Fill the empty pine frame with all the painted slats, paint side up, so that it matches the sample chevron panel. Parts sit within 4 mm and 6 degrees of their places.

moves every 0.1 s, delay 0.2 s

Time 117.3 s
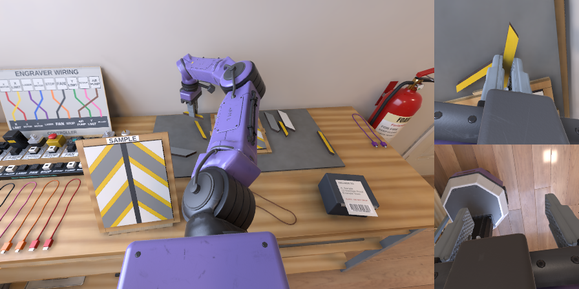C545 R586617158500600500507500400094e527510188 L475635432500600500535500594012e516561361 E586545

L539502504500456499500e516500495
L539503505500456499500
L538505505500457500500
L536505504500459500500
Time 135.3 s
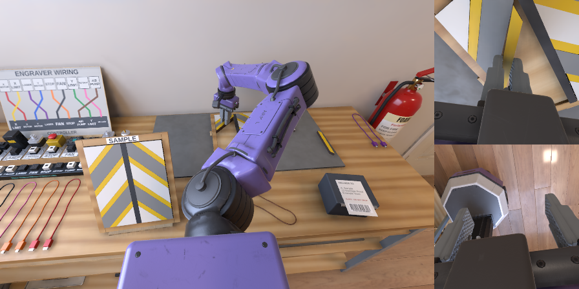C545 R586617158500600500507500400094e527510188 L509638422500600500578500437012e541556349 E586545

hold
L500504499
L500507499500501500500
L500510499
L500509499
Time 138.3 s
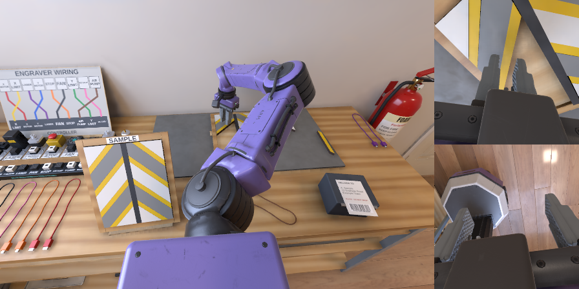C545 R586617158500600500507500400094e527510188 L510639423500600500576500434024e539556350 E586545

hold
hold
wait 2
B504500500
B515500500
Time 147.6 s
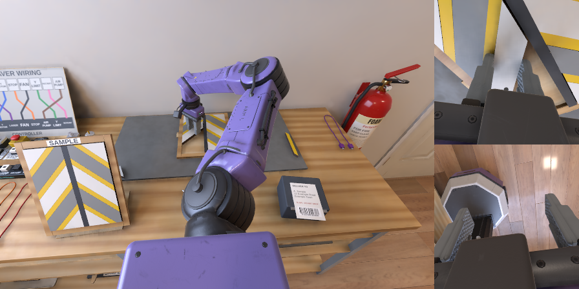C545 R586617158500600500507500400094e527510188 L475644414500600500576500435033e527557357 E586545

hold
L500500500500500500507
hold
hold
hold
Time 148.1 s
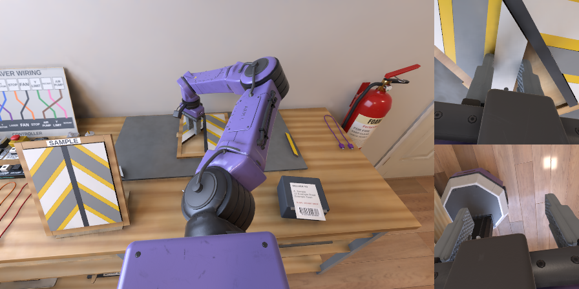C545 R586617158500600500507500400094e527510188 L475644414500600500575500434034e527557357 E586545

L500499500
L500495500
L501490499
L507486498500499500500
L517485496500497500504
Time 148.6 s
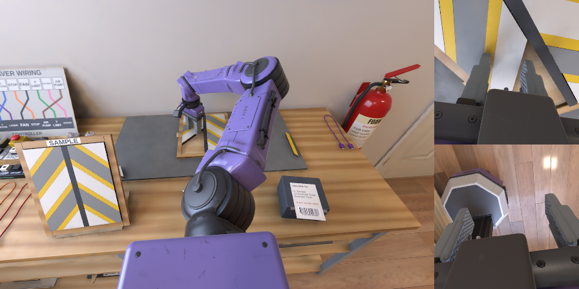C545 R586617158500600500507500400094e527510188 L475643414500600500575500434040e527557356 E586545

L534489494500493500500e524491485
L550494491500489500500e533492479
L563496489500487500500e538491473
L568495487500486500500e537490469
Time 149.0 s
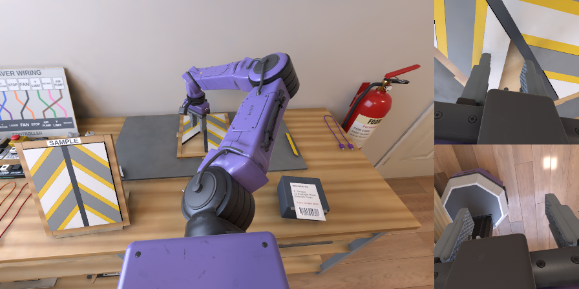C545 R586617158500600500507500400094e527510188 L483639413500600500579500438040e532554354 E586545

L570494487499485500500e535490467
L570494487499485500500e532492467
L570495487499485499500e529494467
L570496487500485499500e526496468
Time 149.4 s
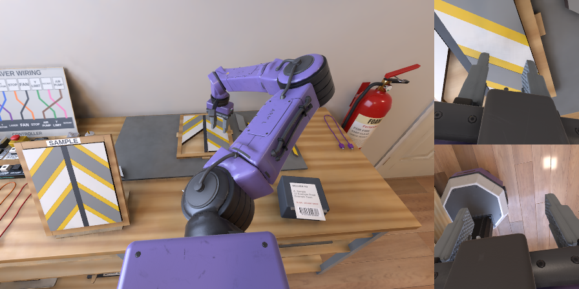C545 R586617158500600500507500400094e527510188 L506637409499600500588501453044e545551343 E586545

L570498487500485499500e523498469
L571499487500486500500e521500470
L571501487499486500500e518502473
L570502487499486500500e516505476
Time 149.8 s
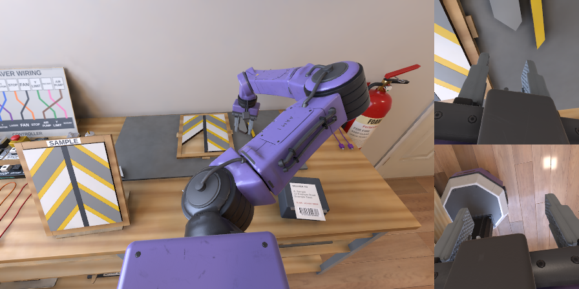C545 R586617158500600500507500400094e527510188 L530636404500600500595500470044e554549332 E586545

L570503488500485499500e514506479
L569504488500485499500e513508481
L566505488500486499500e511510485
L560506488500488499500e509510489
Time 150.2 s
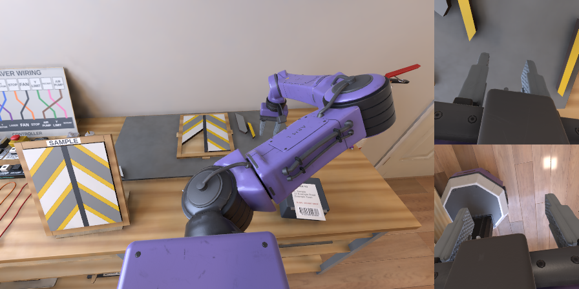C545 R586617158500600500507500400094e527510188 L555637400499600500599501487044e561551322 E586545

L546506491500490499500e506508493
L531505494500493499500e504507497
L516503498
hold
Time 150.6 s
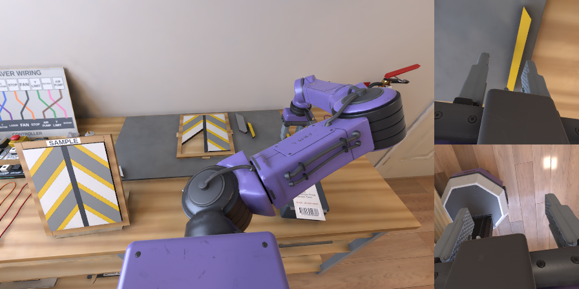C545 R586617158500600500507500400094e527510188 L574639396500600500600500501044e564554318 E586545

L502500500500500500500
hold
hold
L499505499500500500480
L499511499
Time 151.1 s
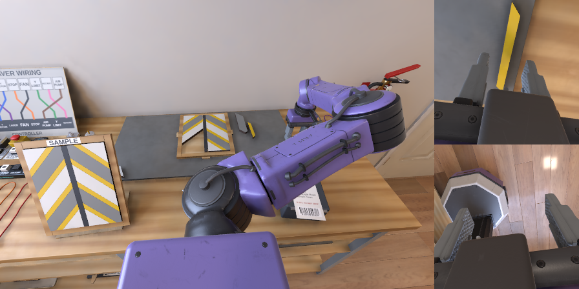C545 R586617158500600500507500400094e527510188 L577639395500600500600500503044e565555318 E586545

L499515499
L500514500
L500511500
L500508500
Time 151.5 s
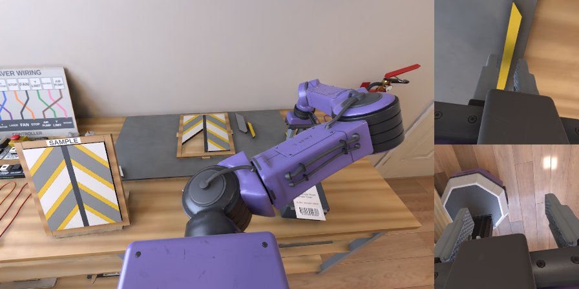C545 R586617158500600500507500400094e527510188 L577642395500600500600500503024e565557318 E586545

hold
L500502500
hold
L500500500500500500486
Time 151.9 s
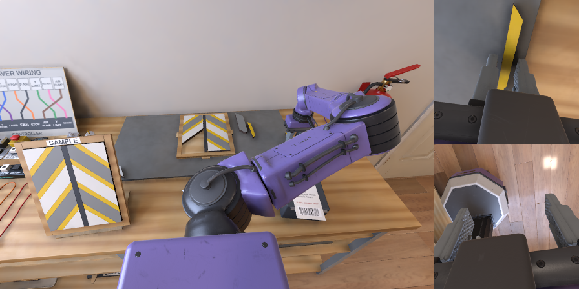C545 R586617158500600500507500400094e527510188 L577645395500600500600500503024e565558319 E586545

hold
hold
L500500500500500500497
hold
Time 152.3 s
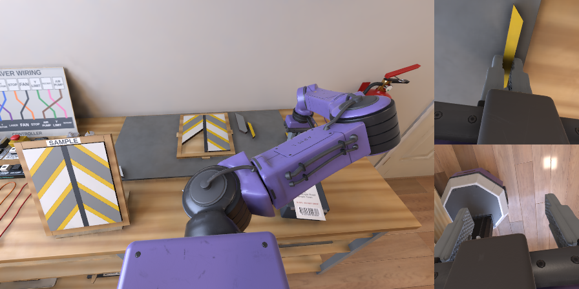C545 R586617158500600500507500400094e527510188 L577646395500600500600500503012e565558319 E586545

hold
L500496500
L500492500
L500487500
L498483500
L492482500500501500500e499491496
L483484501500503500500
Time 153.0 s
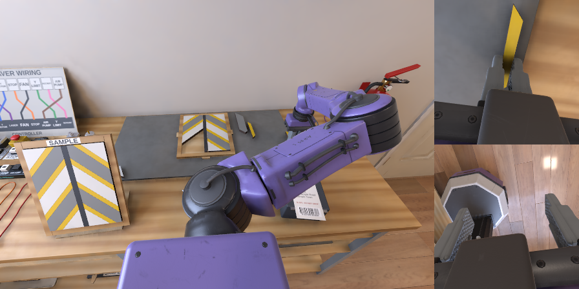C545 R586617158500600500507500400094e527510188 L577643395500600500600500503012e565557318 E586545

L465489502500507500500
L449495503500510500500e494489503
L436496504500513500500e492488507
L432495505500514500500e491489510
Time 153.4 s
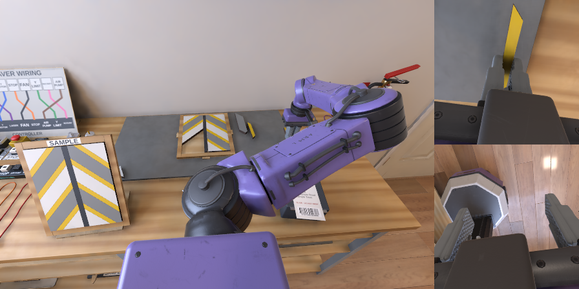C545 R586617158500600500507500400094e527510188 L572638396500600500600500500012e564554318 E586545

L430493505500514500500e489489514
L430493505500514501500e487491517
L429495504500514501500e485493520
L429496504500514501500e483494523
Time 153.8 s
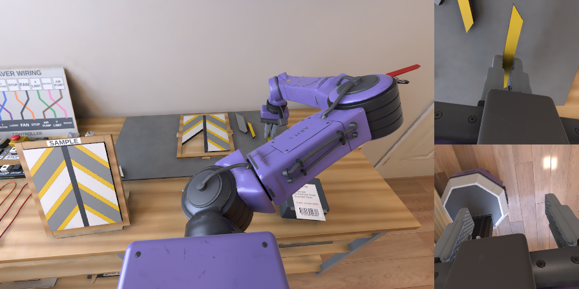C545 R586617158500600500507500400094e527510188 L549637397501600500599499484012e561549321 E586545

L429498504500514500500e482497526
L429499505500514500500e480499529
L430501505500514501500e477501531
L430502505500514501500e474503532
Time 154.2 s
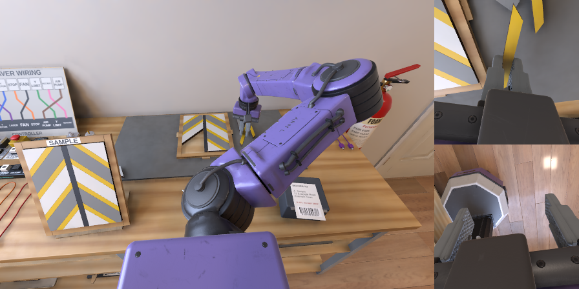C545 R586617158500600500507500400094e527510188 L524635399500600500594500467012e555546328 E586545

L430504504500514501500e472506533
L430504505500513500500e469508533
L433506504500513501500
L439506504500512501500
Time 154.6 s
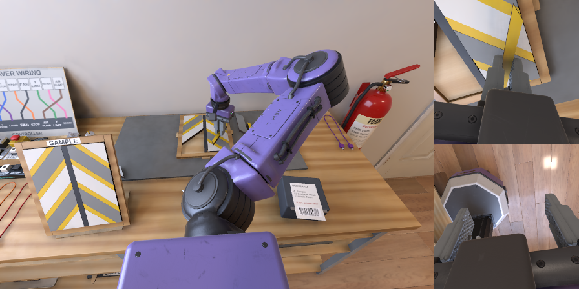C545 R586617158500600500507500400094e527510188 L500635401501600500587499452012e546547340 E586545

L454506503501509501500
L469504502501506500500
L484502501
hold
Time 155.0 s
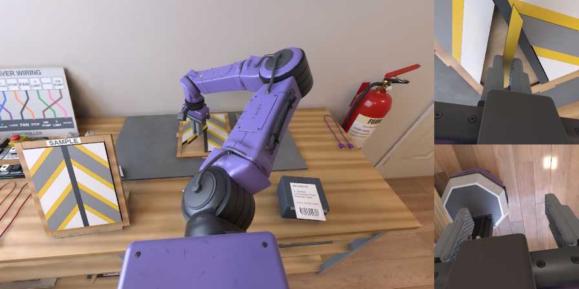C545 R586617158500600500507500400094e527510188 L479638402500600499579499439012e535550350 E586545

hold
L500500500500500501500
hold
hold
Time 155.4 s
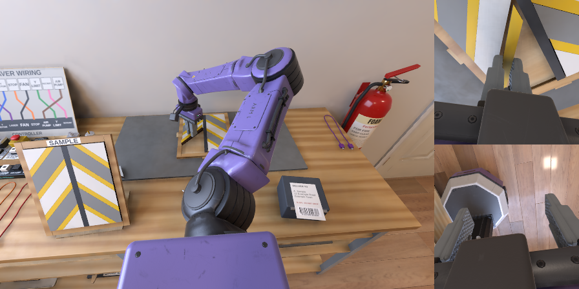C545 R586617158500600500507500400094e527510188 L474638403500600500578500437012e532551352 E586545

L501504500
L501508500
L501510500
L500509500
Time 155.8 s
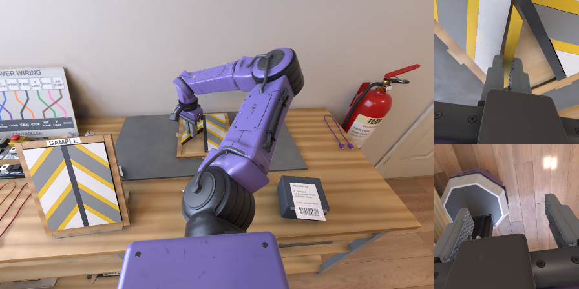C545 R586617158500600500507500400094e527510188 L474638403500600500578500437012e533551352 E586545

L500507500
L500505500
L500503500
L500502501
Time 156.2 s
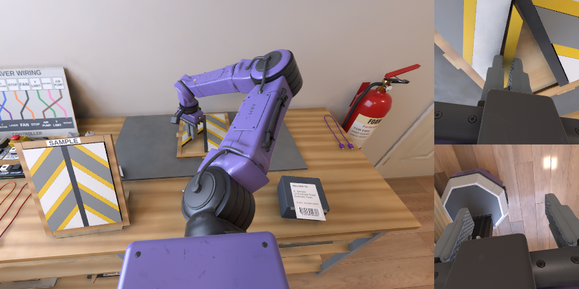C545 R586617158500600500507500400094e527510188 L475642403500600500578500437012e532552352 E586545

L500503501e500504502
L500504501e500505502
L499503502500502500500e500505502
L499502504500504500500
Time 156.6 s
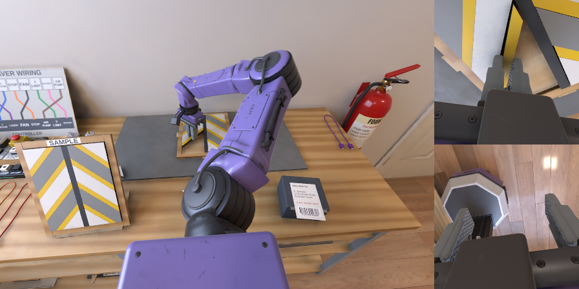C545 R586617158500600500507500400094e527510188 L475643403500600500578500437012e532553353 E586545

L499500504500504500500
L500500502
hold
hold
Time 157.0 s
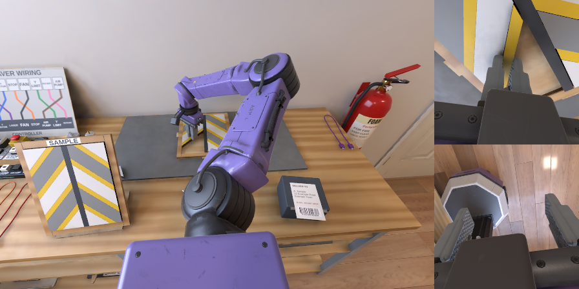C545 R586617158500600500507500400094e527510188 L474644404500600500576500435012e532554354 E586545

L500500500500500500507
hold
hold
hold
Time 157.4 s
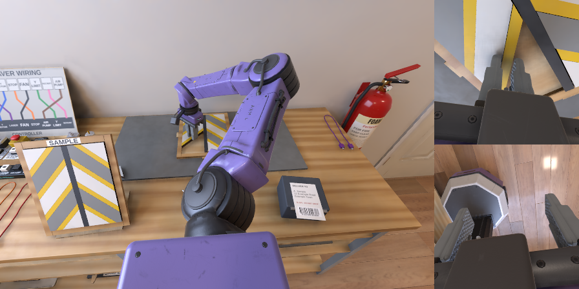C545 R586617158500600500507500400094e527510188 L474644404500600500575500434019e531554354 E586545

L500497500
L500493499
L503488501500499500500
L508485504500496500500
L520485512500491500540
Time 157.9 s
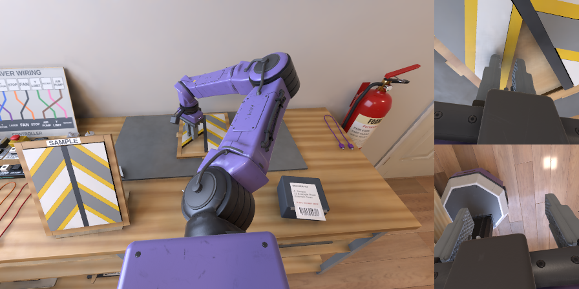C545 R586617158500600500507500400094e527510188 L474642404500600500575500434019e532554353 E586545

L535489520500485500540
L547492527500480500540
L554493531500477500515e513503494
L557493533500475500500e511506496
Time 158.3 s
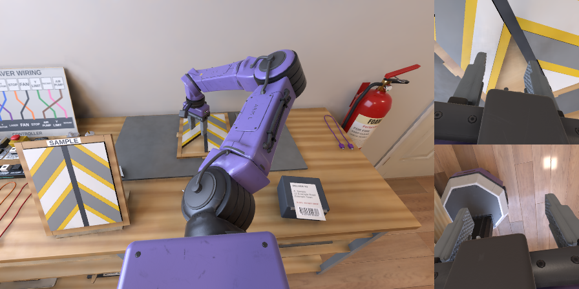C545 R586617158500600500507500400094e527510188 L482638409500600500583500444060e534552351 E586545

L558495533500475499500e509508498
L558498533500475499500
L557501533501475499500
L555505532501476500500
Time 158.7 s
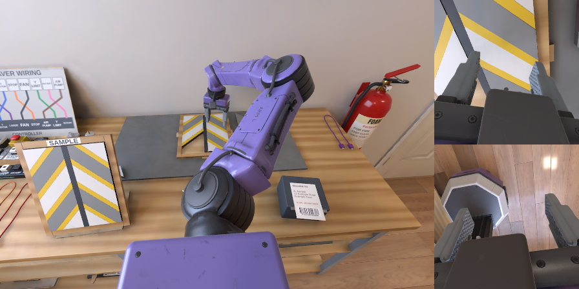C545 R586617158500600500507500400094e527510188 L502636420500600500596500470066e538553350 E586545

L552507531501477500500
L544508525500481500500
L532507518500486499500e494518508
L518505511501491499500
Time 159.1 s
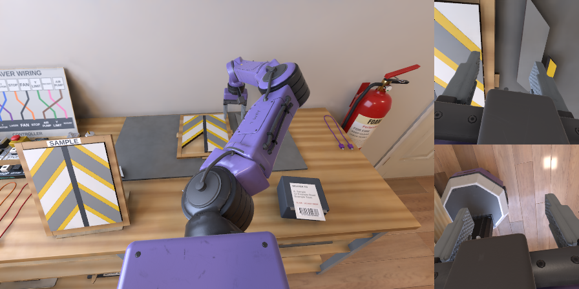C545 R586617158500600500507500400094e527510188 L521638431499600500600501499066e537558352 E586545

hold
L503500502
hold
hold
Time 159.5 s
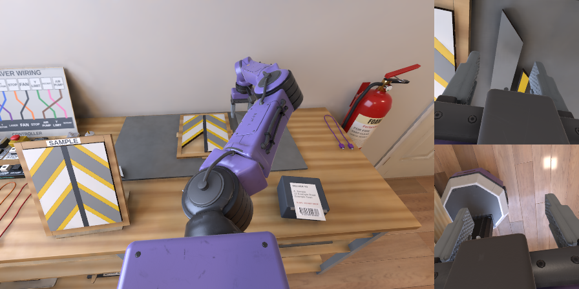C545 R586617158500600500507500400094e527510188 L528639435500600500600500509066e536563354 E586545

L500500500
L500503500500500500480
L500509500
L500514500
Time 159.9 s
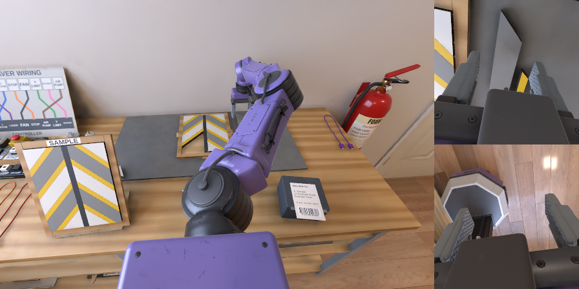C545 R586617158500600500507500400094e527510188 L528639435500600500600500509065e536563354 E586545

L500515500
L499512500
L499509500
L500506499
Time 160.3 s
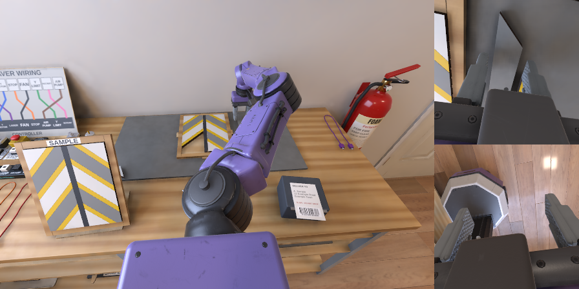C545 R586617158500600500507500400094e527510188 L528644435500600500600500509046e536565355 E586545

hold
L500502500
hold
L499500500500500500485
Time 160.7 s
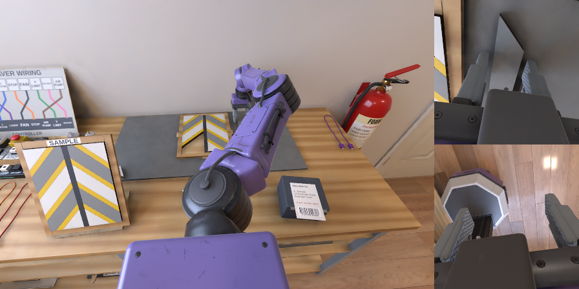C545 R586617158500600500507500400094e527510188 L528646435500600500600500509046e536566355 E586545

hold
hold
hold
hold
